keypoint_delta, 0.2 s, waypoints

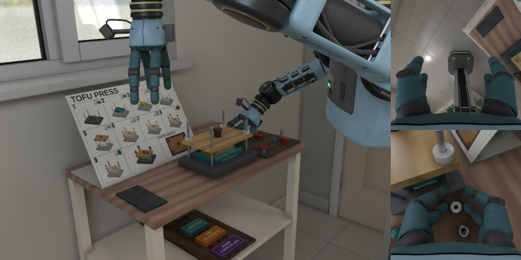R 125 448 1274, -66 69 -29, -39 1 92, 30, tips 19 -23 131, 19 23 131, -19 23 131, -19 -24 131. L -89 142 705, 0 100 0, 10 0 99, 112, tips 19 66 131, 19 -66 131, -19 -66 131, -19 66 131. Base. Camera 489, -1 31 95, 100 3 0

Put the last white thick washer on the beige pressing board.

R500508500502500496498499504t500499500i500500500m500500500r500500500 L500500500 B500500500
